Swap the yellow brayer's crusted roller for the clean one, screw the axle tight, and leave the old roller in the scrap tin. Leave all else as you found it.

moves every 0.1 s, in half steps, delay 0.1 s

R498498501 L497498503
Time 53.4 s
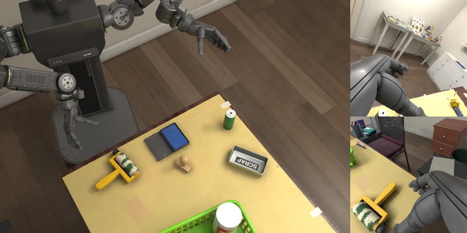C558 R424801417564574481449522417080t513490603i518589604m503590605r489590602l476588586e349723429 L532738460533531411408487462081t513510603i518411604m503411605r489410602l476412586e507732563

R498496501 L497494503
R498486501e500488500 L497486503e502488499
R498474501e500476500 L498472501e502474499
R497458500e500460500 L497458500e502458499
R496444501e498448501 L497444500e500448497
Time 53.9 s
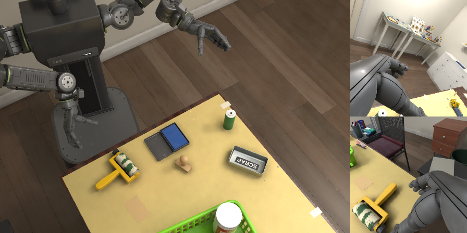C558 R424800417564574481449522417080t513490603i518589604m503590605r489590602l476588586e349722429 L532737460533531411408487462081t513510603i518411604m503411605r489410602l476412586e507731563

R496432501e495438504 L496430501e499440498
R497432503e497438503 L497430503e499438498
R498434501e498440501 L497434503e500438500
R498438501e500442500 L497438503e500440500
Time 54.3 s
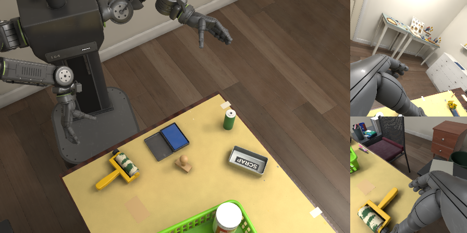C558 R424791417564574481449522417080t513490603i518589604m503590605r489590602l476588586e348713430 L532728460533531411408487462081t513510603i518411604m503411605r489410602l476412586e507722563

R498440501e500442500 L498440501e502442499
R498442501e502444499 L496442501e502442499
R498442501e500442500 L496440501e502442499
R498444501e502444499 L496442501e502442499
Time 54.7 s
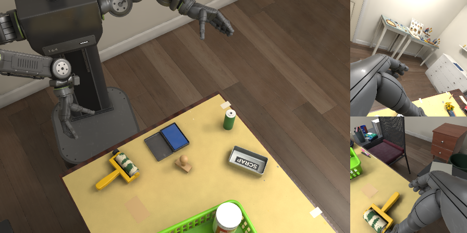C558 R424782417564574481449522417080t513490603i518589604m503590605r489590602l476588586e348704430 L532719460533531411408487462081t513510603i518411604m503411605r489410602l476412586e507714563

R496442501e500444500 L497440503e502442499
R496442501e500442500 L497440503e502442499
R496438501e500440500 L497438503e500440500
R498438501e500440500 L497438503e502440499
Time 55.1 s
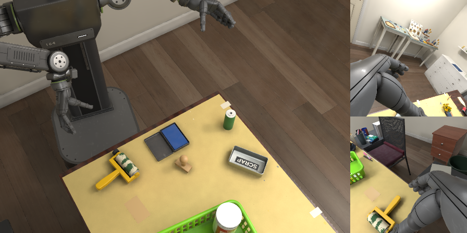C558 R424773417564574481449522417080t513490603i518589604m503590605r489590602l476588586e348695430 L532710460533531411408487462081t513510603i518411604m503411605r489410602l476412586e507705563

R498438501e500442500 L497438503e502440499
R498440501e502442499 L498440501e502440499
R498440501e502442499 L497440500e502440499
R497446503e503444497 L497446500e502442499
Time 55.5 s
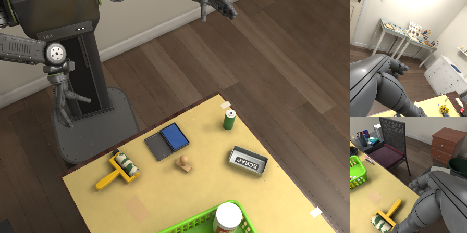C558 R424764417564574481449522417080t513490603i518589604m503590605r489590602l476588586e348686430 L532701460533531411408487462081t513510603i518411604m503411605r489410602l476412586e507696563

R496456501e506450495 L496454501e503446500
R496470501e506466495 L497468503
hold
hold
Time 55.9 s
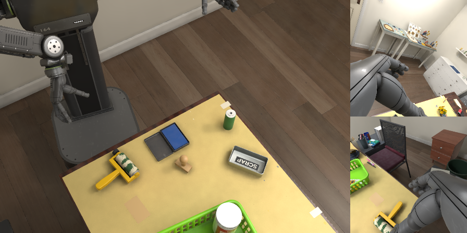C558 R424757417564574481449522417080t513490603i518589604m503590605r489590602l476588586e349678429 L532694460533531411408487462081t513510603i518411604m503411605r489410602l476412586e507688563

hold
hold
B500501499
B501505492
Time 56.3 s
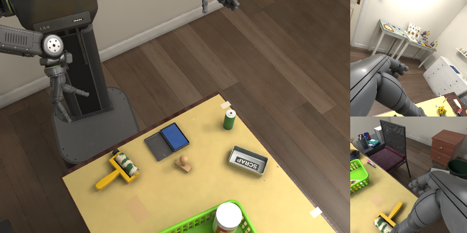C558 R424756417564574481449522417080t513490603i518589604m503590605r489590602l476588586e349678429 L532693460533531411408487462081t513510603i518411604m503411605r489410602l476412586e507687563

L497498503 B502514479
B504524463
B506533448
B507540437
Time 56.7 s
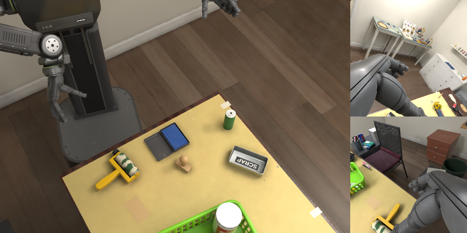C558 R422756416563574476444522421080t513490603i518589604m503590605r489590602l476588586e349678433 L532692451526531409406488469081t513510603i518411604m503411605r489410602l476412586e514687558

B508545430
B509547426
B510547425
B509545429
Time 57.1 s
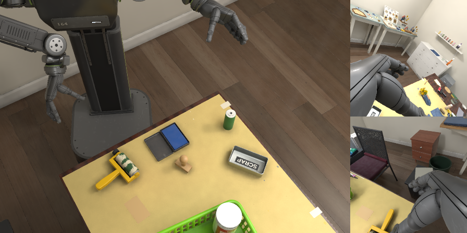C558 R418756414557574464429522434080t513490603i518589604m503590605r489590602l476588586e349678445 L534693427507531405401487488081t513510603i518411604m503411605r489410602l476412586e535687536

B508540436
B506534447
B504525460
B502515476
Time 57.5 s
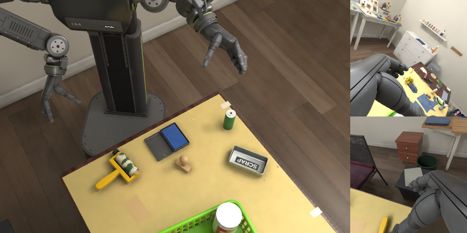C558 R415756413549574455418522447080t513490603i518589604m503590605r489590602l476588586e351678457 L531693405491531405401487506081t513510603i518411604m503411605r489410602l476412586e551686511

B501506491
hold
hold
hold
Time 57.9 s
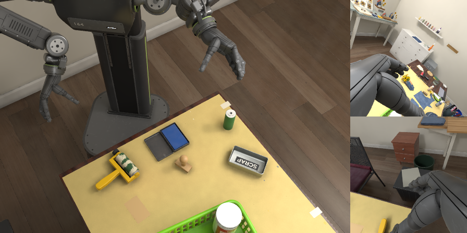C558 R413756413548574453417522449080t513490603i518589604m503590605r489590602l476588586e352678459 L529693402488531406401488508081t513510603i518411604m503411605r489410602l476412586e555686505

hold
hold
hold
hold
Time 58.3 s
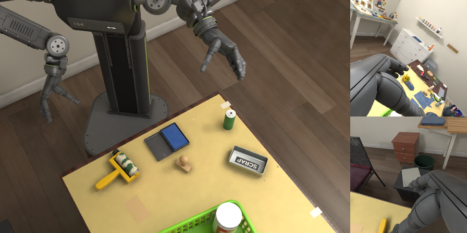C558 R414756413548574453417522449080t513490603i518589604m503590605r489590602l476588586e353678459 L530693402488531406401487508081t513510603i518411604m503411605r489410602l476412586e555687505

hold
Rm500498500
Ri498500500m500483498r500489501l500497502
Ri496500500m500460486r500467495l501480506
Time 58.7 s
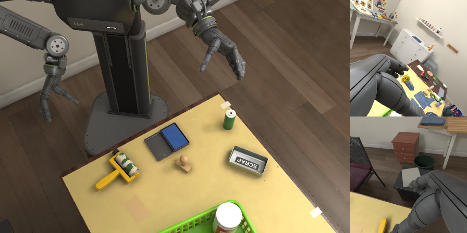C558 R414756413548574453417522449080t513490603i518589604m503588605r489590602l476588586e353678459 L529693402488531406401487508081t513510603i518411604m503411605r489410602l476412586e555687505

Ri496500500m501452466r501448474l505453495
Ri497500500m502465461r502455458l506448471
Rm502485471r502477459l504466461
Rr500495476l501490469
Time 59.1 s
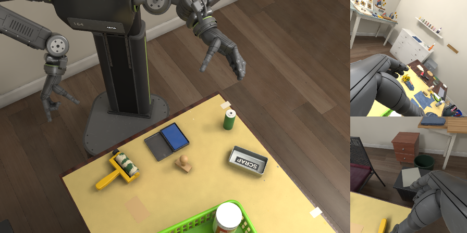C558 R414756413548574453417522449061t513490603i513589604m505538570r491535571l482535573e353678459 L529693402488531406401487508081t513510603i518411604m503411605r489410602l476412586e555687505

Rm500499496r500500492l500500486
Rr500500498
Rm500500499
Rl500501499 Li501500500r500511501l500503502
Rr500500499 Lm501500500r500539494l501520506
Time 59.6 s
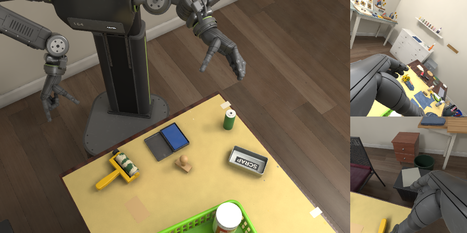C558 R414756413548574453417522449060t513489603i513589604m505536563r491534556l482532551e353678459 L529693402488531406401487508081t513510603i518411604m503411605r489410602l476412586e555687505

Li502500500m502500500r501552474l505547495
Rl501500500 Lr502542458l506552471
Lr502520460l504534461
Ll501510469
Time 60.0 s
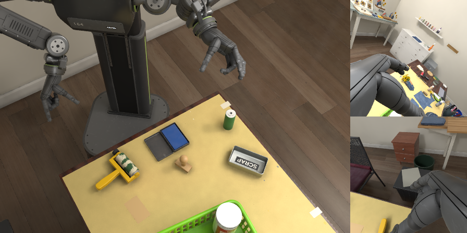C558 R414756413548574453417522449061t513489603i513589604m505537562r491534556l482533550e353678459 L529693402488531406401487508081t513510603i519411604m505411605r490456588l479446589e555687505

Ll500500486
hold
L499502498500502500500r500500499l501500498
L499520486502506499500r500500499
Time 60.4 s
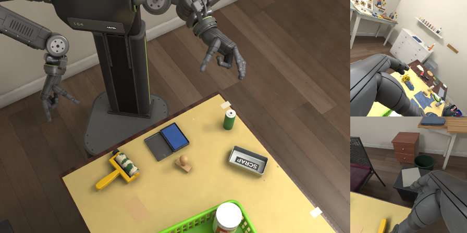C558 R414756413548574453417522449061t513489603i513589604m505537562r491534555l482533550e353677459 L529693402488531406401487508081t513511603i520411604m505411605r492466557l482468551e555687505

L498550466506514498500
L495592440509524495500e525562449
L484640417514534491500e533592429
L467692406517546489500e533628414
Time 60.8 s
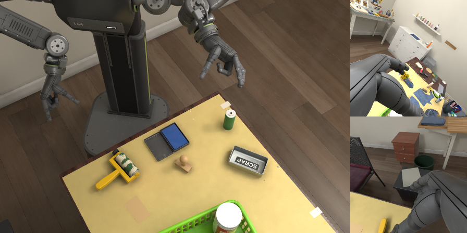C558 R413756413548574453417522449061t513489603i513589604m505537562r491534555l482533550e353677459 L529699398483533407402488514081t513511603i520411604m505411605r492466556l483468550e556690502

L440742404520560481500e526656409
L414770413517574460500
L389770428510590430500e498684419
L366756447499602400500e479674424
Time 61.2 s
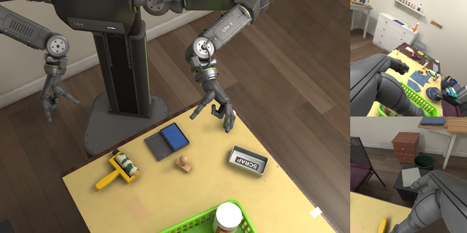C558 R414756413548574453417522449061t513489603i513589604m505537562r491534555l482533550e353677459 L523731383463544418408494539081t513511603i520411604m505411605r492466556l483468550e561711489

L337740471487614379500e463656427
L308726496475622368500e451638424
L294714523468626369500e442620426
L296694548464622377500e440598430
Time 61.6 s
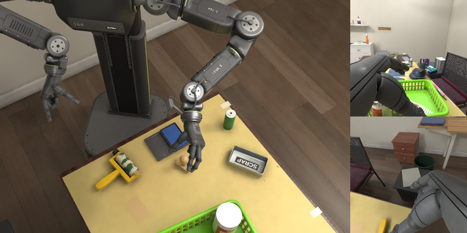C558 R414756413548574453417522449061t513489603i513589604m505537562r491534555l482533550e353677459 L501769376454566441451537579081t513511603i520411604m505411605r492466556l483468550e557736478

L316666562464612393500e441578437
L347634565466596414500e450556448
L389596557472574437500e460538460
L432558540481548461500
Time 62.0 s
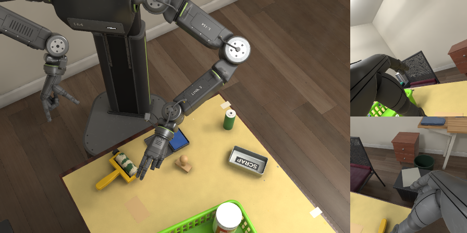C558 R414756413548574453417522449061t513489603i513589604m505537562r491534555l482533550e353677459 L476794382466580451522557579081t513511603i520411604m505411605r492466556l483468550e549749468

hold
hold
hold
hold
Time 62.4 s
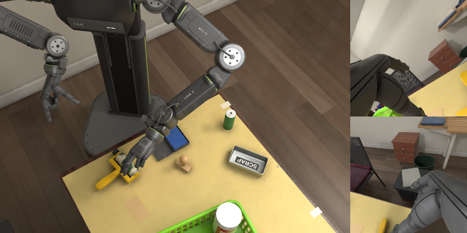C558 R414756413548574453417522449061t513489603i513589604m505537562r491534555l482533550e353677459 L465804388471582451553556563081t513511603i520411604m505411605r492466556l483468550e546752465

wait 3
L497498503
hold
hold
L498496504
hold
hold
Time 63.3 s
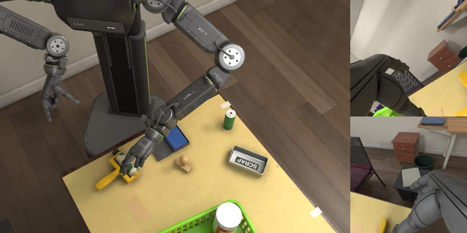C558 R414756413548574453417522449061t513489603i513589604m505537562r491534555l482533550e353677459 L465804388471582451554556563081t513511603i520411604m505411605r492466556l483468550e546752465

hold
R500500503
R504506505505502493500
R519522510515508480500 L498500501
R542542520533518458500e498534478
R573562533555532432500e498554466
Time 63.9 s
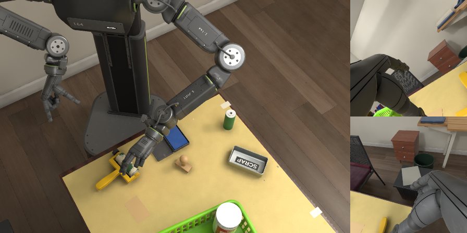C558 R414757414550574454417526451061t513489603i513589604m505537562r491534555l482533550e352678459 L465804389471582451554556563081t513511603i520411604m505411605r492466556l483468550e546752465

R608572544579550404500e496576457
R644564550599570378500e492602449
R672540543620592356500e491626448
R687502518640616339500e489648452
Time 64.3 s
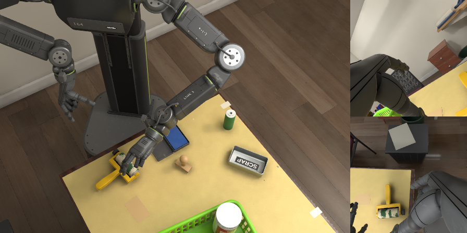C558 R429767419570562465430570485061t513489603i513589604m505537562r491534555l482533550e352688453 L465804388471582451554556563081t513511603i520411604m505411605r492466556l483468550e546752465

R678464471657638328500e487664462
R644438408671656324500e487680475
R582440341680670322500
R505472287682678328500
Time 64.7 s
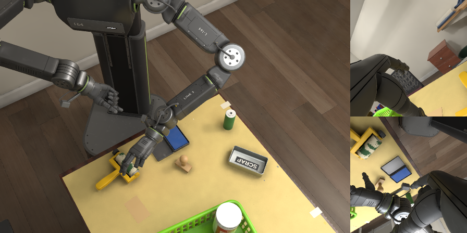C558 R457764418580527446520572567061t513489603i513589604m505537562r491534555l482533550e352709446 L465804388471582451554556563081t513511603i520411604m505411605r492466556l483468550e546752465

R425532262680682338500e492690522
R358600272669682352500e496682537
R316660312655674371500e498664545
R300700369635662393500e502640550
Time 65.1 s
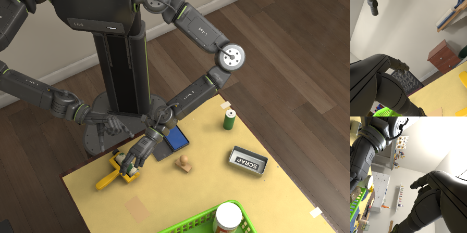C558 R454763384539544419589460521061t513489603i513589604m505537562r491534555l482533550e351736447 L465804388471582451554556563081t513511603i520411604m505411605r492466556l483468550e546752465

R311706427612640416500
R342684471587614439500
R385638495561582461500
R430586506536550478500
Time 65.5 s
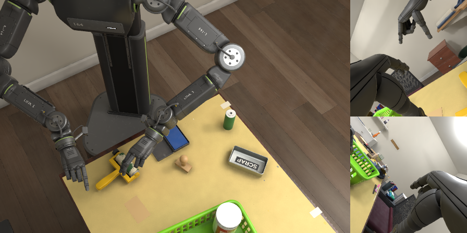C558 R425793368514580442540441430061t513489603i513589604m505537562r491534555l482533550e351755454 L465804388471582451554556563081t513511603i520411604m505411605r492466556l483468550e546752465

R464542506518526490500
hold
hold
hold
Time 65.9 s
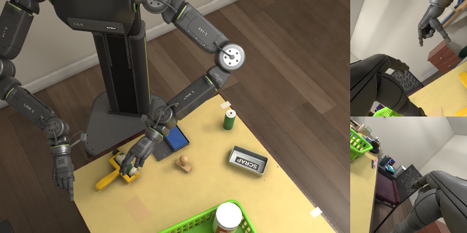C558 R417804368511587452519451415061t513489603i513589604m505537562r491534555l482533550e351759457 L465804388471582451554556563081t513511603i520411604m505411605r492466556l483468550e546752465

hold
hold
hold
R498498504
R498496504
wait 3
R504500507506500501500t500501500i500499500 L497498503499504498500t500499500i500503501m500501500
R509500514511500501500t500506501i500494501 L495500504498510494500t500494501i500509501m500507500
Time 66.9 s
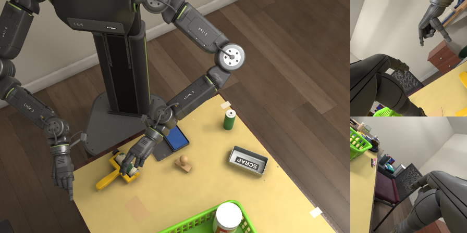C558 R416804369510587452518451415061t513489603i513589604m505537562r491534555l482533550e351759457 L465804388471582451554556563081t513511603i520411604m505411605r492466556l483468550e546752465

R519502526521502504500t500511501i500489501 L490504503495522491500t500489501i500514501m500512500
R530504537533502506500t500515501i500485501e514466473 L485508504493534485500t500485501i500512500m500512500
R546508553549502509500t500513500i500486500e527456463 L477510503491548479500t500487500i500511500m500512500
R557512567561502512500t500512500i500487500e544454456 L473512504489560473500t500488500i500509500m500512500
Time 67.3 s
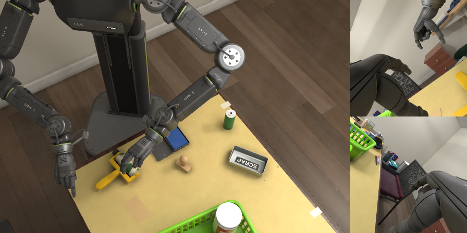C558 R419805372509591460518459411045t513500605i513578605m505537562r491534555l482533550e352757455 L464805389470583452561555557065t513500605i520424606m505421605r492466556l483468550e546752464

R567514579571502514500i500493500e559456455 L470516504488570469500t500494500i500505500m500505500
R572516586577502515500t501516499i501486499m500500499r500500499l500500499 L467516507486574467500t500495500i500504500m500505500
R572516588579502515500t500501500i500499500m499500500r500501500l500500499 L467518507486576467500t500493500
R571514587578502514500t499503500i499498500m500500501l500499500 L465516505485576466500t501478496i499510499m500510498r500500498l500500498
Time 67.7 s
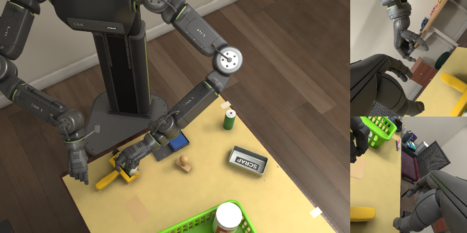C558 R428808383502600492518492402025t513513604i513564605m505537562r491533555l482533550e359751449 L459807389467584458583547529046t513490605i520432605m505430605r492466556l483468550e543751459

R563512577570502513500t500510498i500489498m500500499r500500499l501500500e589478474 L465516505485578466500t500496500i500503500m500503500r500500499l500499500
R554510567559500509500t502529491i503471490m500500497r500500497l500500498e582476477 L465516505485578466500t500505500i500498500m500499500r499500500
R540508550545500507500t500504500i500497500m500500499r500499500l500501500e566474483 L464516506487578465500i501495500m500496501r500500501l500500501
R528504534529500504500t499490502i499512503m500500501r500500501l500500501e545478489 L464516506487578465500
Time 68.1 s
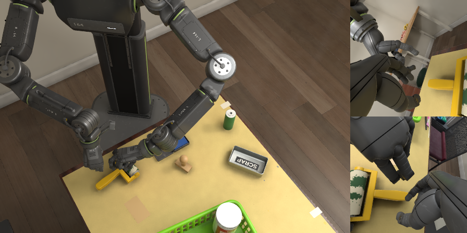C558 R438810396495596529516530406005t513526603i513550603m505536561r492534554l482533549e371748444 L454810390466587464594532489032t513481604i519437605m505436605r492466555l482467550e536750451

R515502521t499483504i498520505 L464516506485576466500
R510496512508500501500i500514502 L461516506486574467500
Ri501508500 L461516506489566470500m500487502
L461514509490556472500m500484503
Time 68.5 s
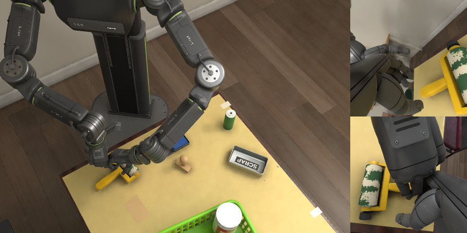C558 R440811400493591541514542410018t512518604i512561605m505536562r492534555l482533550e376745443 L451813390468590470588516455036t513488604i520434605m505444603r492467555l482467550e526749443

L463514512492544478500m500484502r499498503
Ri502501500 L466514515493532482500m500487501
R500498503500500500500 L500498503500500500500t500499500i500501500m500489501l500498503
Ri503500500 Lr499497504
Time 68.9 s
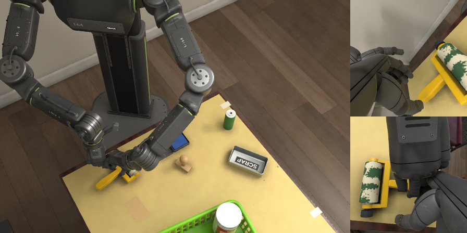C558 R438813401497590543511543411022t513516604i511565605m505536562r492534555l482533550e374746444 L449814389469591474572505431041t513488604i520434605m505435605r492468553l482469547e519748438

Lr499497505l500497504
Ri503500500
Lm499492501l500499500
Ri501500501 Lm499494501l500500499
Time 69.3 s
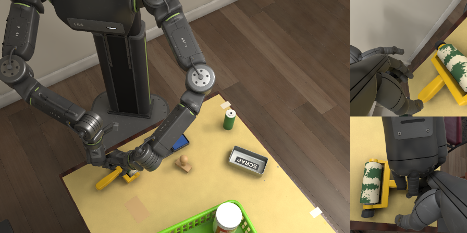C558 R438813402497590544510544411022t513516604i513564605m505536562r492534555l482533550e374746444 L450814389468591474574508433041t513487604i520434605m506432605r491466556l482466551e520749439

R496498501
R488498504498496501500e493490498 Lm499496501l500501500
R471496508498494501500i501500500e476480496 Lm499497501l500501500
R449496513497492503500e455474498 Lm499498501
